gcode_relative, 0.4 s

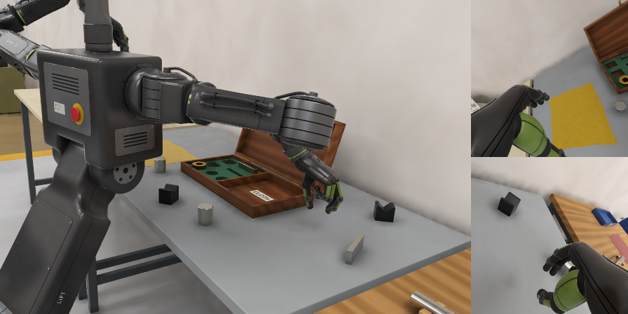R 368 -424 83, -1 -1 -100, 42 -91 0, 31, tips 15 24 124, 24 69 125, 7 70 126, -10 40 66, -22 39 60. L 310 397 405, 0 0 -100, -100 0 0, 96, tips 15 12 123, 21 -106 124, 4 -106 125, -13 -107 122, -28 -104 102. Base. Camera -559 -951 522, 72 63 -29, 67 -74 4

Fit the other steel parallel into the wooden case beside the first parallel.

T1 G91 G1 X-39.4 Y-76.8 Z-0.7 A-0.1 B0.0 C-9.4 S30.2
T2 G91 G1 X-0.4 Y-0.2 Z0.2
